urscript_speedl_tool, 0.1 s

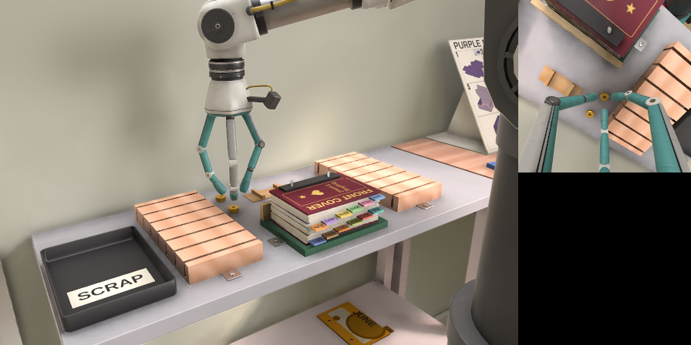R -55 318 760, 0 100 0, -80 0 -60, 30, tips 0 -21 199, 18 11 199, -19 11 200. Base. Camera 1144, -1 35 94, 100 2 0

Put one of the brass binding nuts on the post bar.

speedl(in_tool([-0.005, 0.001, 0.063, 0.00, 0.00, 0.00]), a=5)
rq_move(212)
set_thumb([0.000, 0.000, 0.000])
set_index([0.000, 0.000, 0.000])
set_middle([0.000, 0.000, 0.000])
set_base([0.000, 0.000, 0.00])
